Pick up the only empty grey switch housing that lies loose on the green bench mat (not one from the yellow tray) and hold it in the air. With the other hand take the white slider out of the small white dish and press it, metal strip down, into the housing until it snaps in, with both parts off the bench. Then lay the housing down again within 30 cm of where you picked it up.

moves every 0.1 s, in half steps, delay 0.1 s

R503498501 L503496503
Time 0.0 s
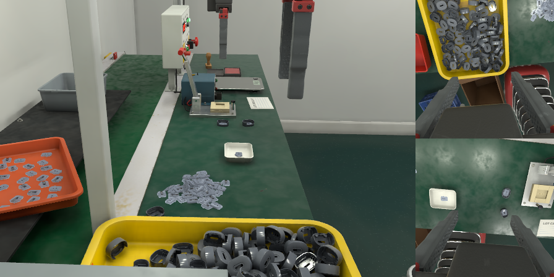C523 R510557526500600500504500600080e558488514 L526538382500600500504500600080e574475387

R503504501 L503502501
R503518503e497518503 L503516501e494518502
R503536503e497538503 L503534501e494536502
R503548501e497552503 L501546502e495550504
R503546501e497550503 L501546502e496548501
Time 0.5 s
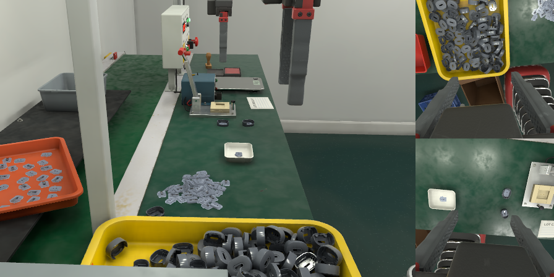C523 R510561526500600500504500600080e558493514 L526542382500600500504500600080e574481387

R503534501e497536503 L501532504e497532503
L503514503e499514503
Le497500503
hold
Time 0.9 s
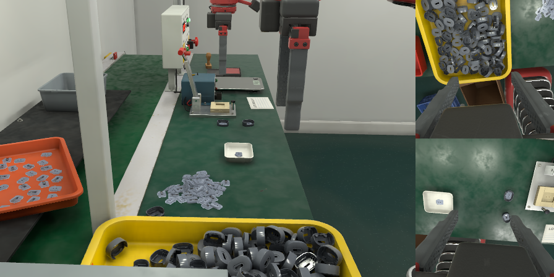C523 R510567526500600500504500600080e558498514 L525547382500600500504500600080e574485387

hold
hold
R507506495500500500460 L489512517500494506462
R511512485500500500460 L474528534499486513500
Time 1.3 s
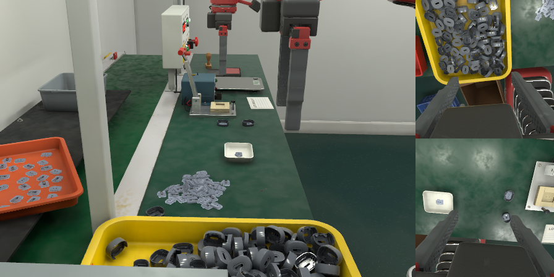C523 R510567526500600500504500600080e558498514 L525547382500600500504500600080e574485387

R517524472500500500460 L454552559498474522500
R521530466500500500471 L442562572497468527500
R519528471 L448554565497472527500
R514518482 L463534549497482520500
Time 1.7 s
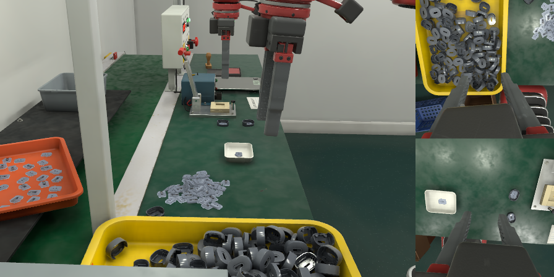C523 R512571522500600500504500600034e560501510 L519555390490599499491501600042e575492392

R510510487 L474516532497490514500
R509508490 L480514525498490511500
R507508491 L483516522499490509500e471628574
R507508491 L486522520499486509500e471630586
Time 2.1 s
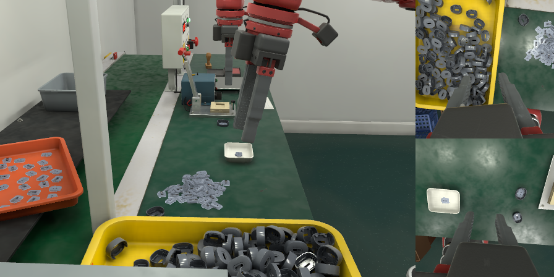C523 R514574519500600500504500600033e562503507 L512560397480598495483501598042e575497397

R507508491 L490526519499484509500e473606590
R509510490 L493536522500482506500e479582585
R514516482 L475540540495478515500e480572604
R519526471 L450554560490472523500e479582635
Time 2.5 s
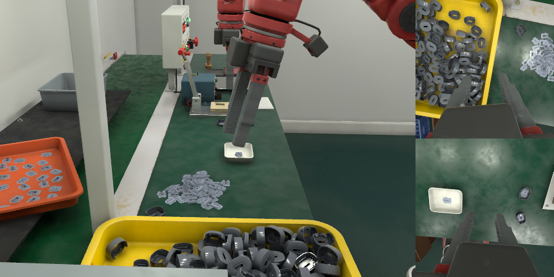C523 R514576517500600500504500600033e563504505 L509564400475597494475499597042e572516410

R523536461 L435570581486464529500e479598662
R523540459 L432578584484460530500e483602657
R523538459 L432578584479460529500e491594637
R524536456 L431574582477460530500
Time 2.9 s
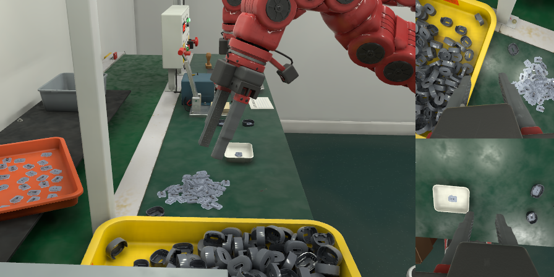C523 R517582511500600500504500600033e566508501 L499575412463592483457499590042e569531434

R523534461 L437566576479464528500
R520530464499500503500 L444554567482470526500
R516522475 L457540551485478521500
R512514480 L469530538489484515500
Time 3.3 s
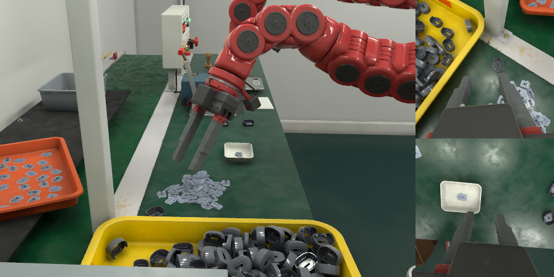C523 R521589503500600500504500600033e571511495 L487589426455581462436501577042e566544453

R507506491 L485516521493490509500
R505502496 L494506511
hold
hold
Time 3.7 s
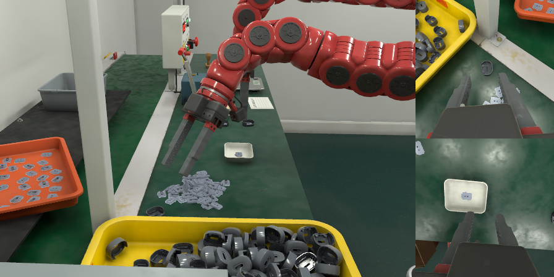C523 R522591501500600500504500600033e571512494 L484592430454577456431501573042e565545455

hold
hold
hold
hold
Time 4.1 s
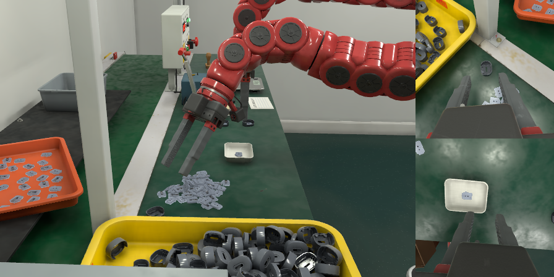C523 R522591501500600500504500600033e571512494 L484592430453577456432500573042e565545455

R503496503 L503494501
hold
L503494501
hold
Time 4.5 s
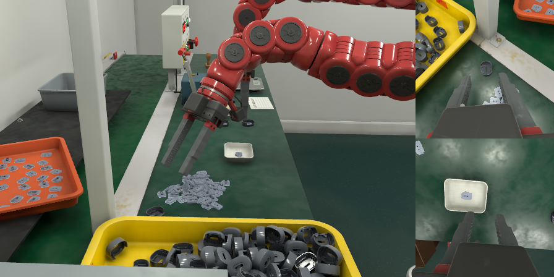C523 R522591501499600500504500600033e571512494 L484592430453577456432500573042e565545455

hold
L493508492495500504500
L483522483491500510500
L470542473487500516500
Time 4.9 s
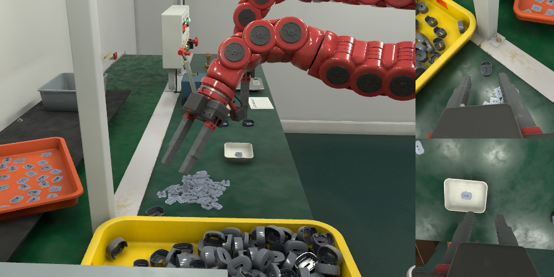C523 R522590501499600500504500600033e571512494 L483592430452575455432501573042e565546455

L464554467484500519500
L466560468485502517500
L474556478490502513500
L487544488
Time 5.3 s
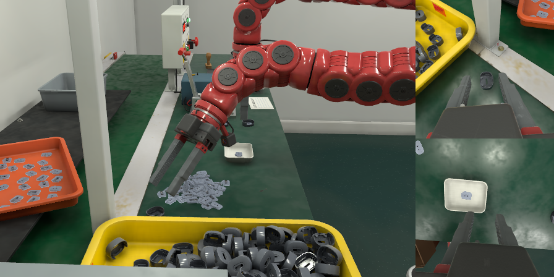C523 R522591501499600500504500600033e571512494 L477602424446566448431500573042e563554453

L494532496
L499518498
hold
hold
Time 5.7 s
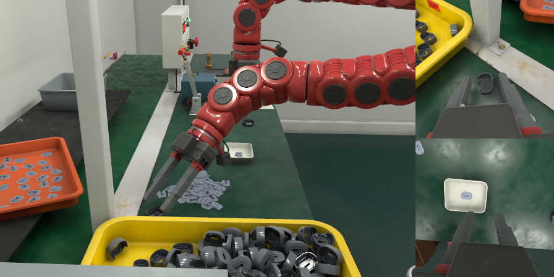C523 R522591501499600500504500600033e571512494 L475608423444565448432500573042e563555452

hold
L503496501498500501500
hold
hold
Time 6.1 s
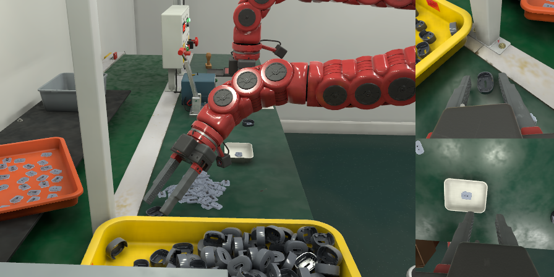C523 R522591501500600500504500600033e571512494 L475608423444565448432500573042e563555452

L499504498
L497512497
L496516495
L499512498
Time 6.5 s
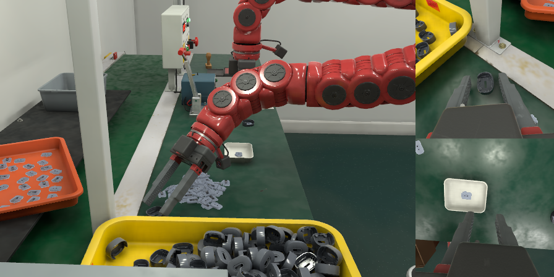C523 R522591501499600500504500600033e571512494 L475609422444564447432500573042e562555452

hold
hold
hold
L503498501500500500460
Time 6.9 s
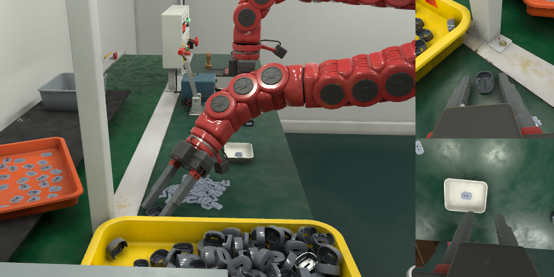C523 R522591501500600500504500600033e571512494 L474611422444564447432500573042e561555452

L503498501500500500460
L503498501500500500460
L502496499500500500466
hold
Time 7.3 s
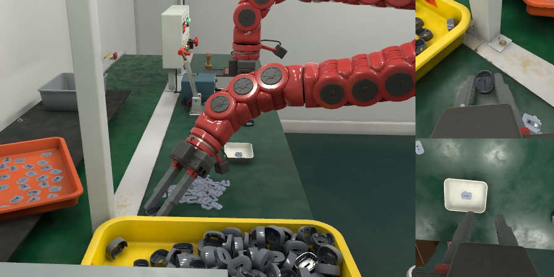C523 R522591501500600500504500600033e571512494 L474611422444564447431500573026e561555452

hold
L503496501
hold
hold
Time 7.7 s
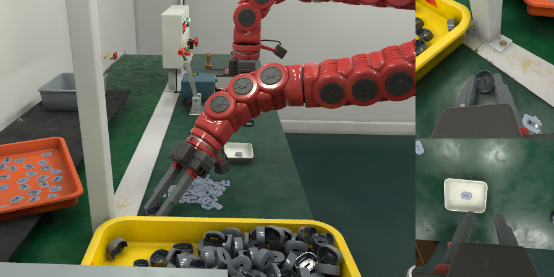C523 R522591501500600500504500600033e571512494 L474611422444564447431500573026e561555452

hold
hold
R500500496 L503472501
R499506492 L504448505500504500500
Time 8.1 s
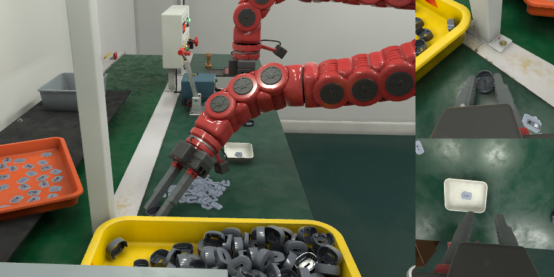C523 R522591501500600500504500600033e571512494 L474611422444564447431500573026e561555452

R500510489 L514436514500514500500
R499512487 L526438524500524500500
R499512485500500500500 L535444534498532501500
R498512484 L545458545498542501500e582522530
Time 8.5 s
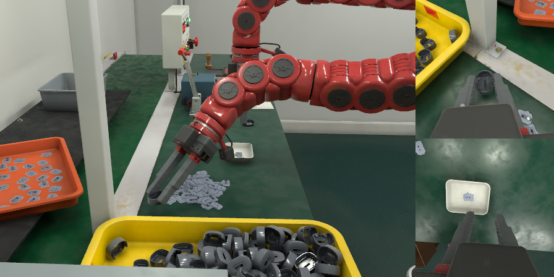C523 R522593499500600500504500600033e570513493 L477601425440565454439500579026e570558454

R498516484 L555478554498552501500
R497518482 L565492558500562500500
R497520482 L573496562500566500500
R497522482 L577498565498568501500
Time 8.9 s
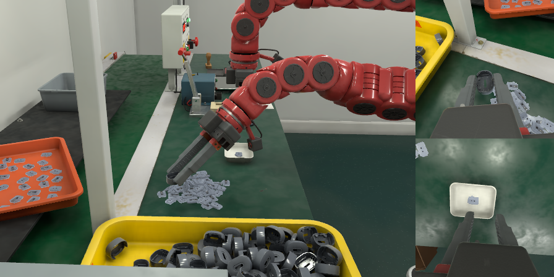C523 R521596496500600500504500600033e569515491 L486597434428565476468500595026e587559461

R498526484500500500500 L579498570499570503500e562538510
R498526484 L578498575499572503500e548554492
R496528484 L578486579499576503500e539546479
R497528486 L581486582499578503500e527520475
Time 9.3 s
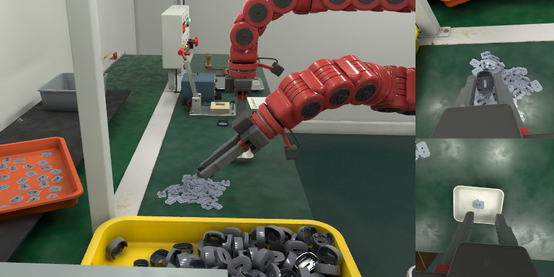C523 R520600493501600500504500600033e567516490 L499599444424565503503499600026e596563463

R501528491 L584494579500576500500
R502526495 L580496574500570500500e506504472
R501524497 L571496562500562500500e499498475
R499518498 L556498549500550500500
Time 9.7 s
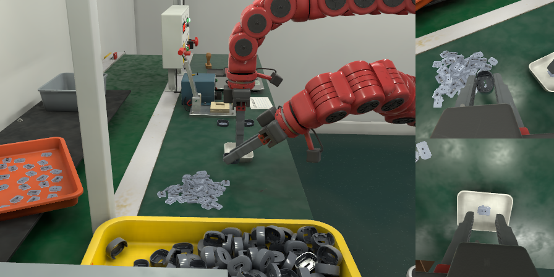C523 R520606491500600500504500600033e566519490 L513597457431564535546500589026e600566459

R501514497 L542498535500536500500
L528496521500524500500
R503502501 L516496513
hold
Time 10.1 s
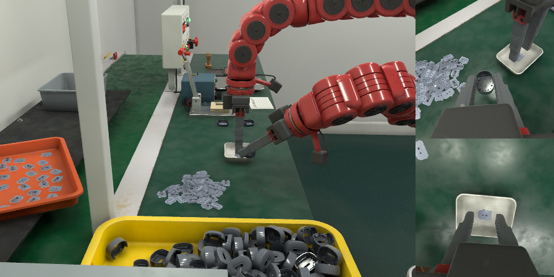C523 R519609491500600500504500600033e565520490 L522597464443564551567501574026e600565456

hold
hold
R503498501
R503506501
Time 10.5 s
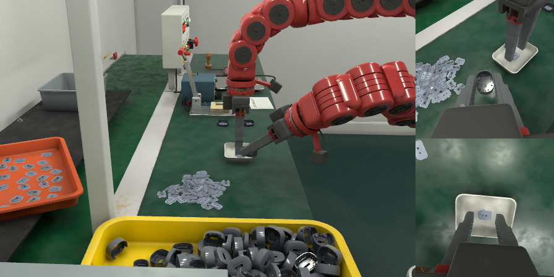C523 R519609491500600500504500600033e565520490 L522597464443564552568501574026e600565456

R503512501 L503498501
R503516501
R503512501
R502506499
